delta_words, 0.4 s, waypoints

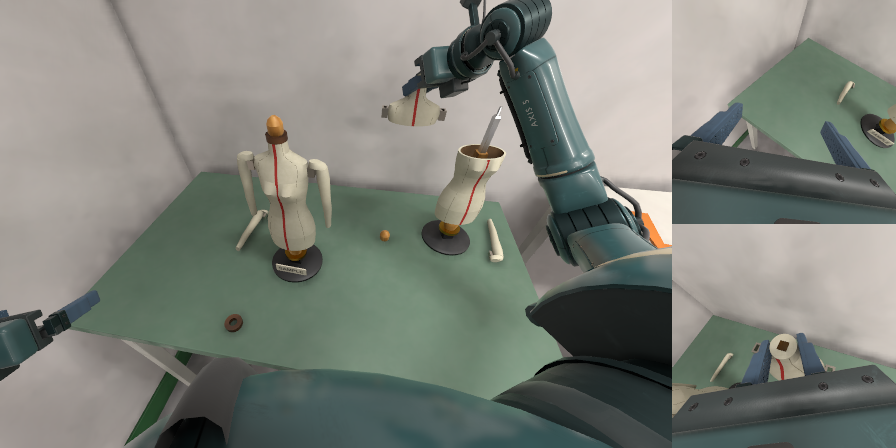R 167 184 578, -31 59 75, 93 2 37, 36. L -441 374 192, -22 57 79, 96 -1 27, 110. Base. Head -21 45. Camera 1301, 0 71 71, 100 0 0

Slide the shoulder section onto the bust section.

R right 94 up 98 near 45 ccw 7 tipleft 3 close 13 L right 0 B500500500
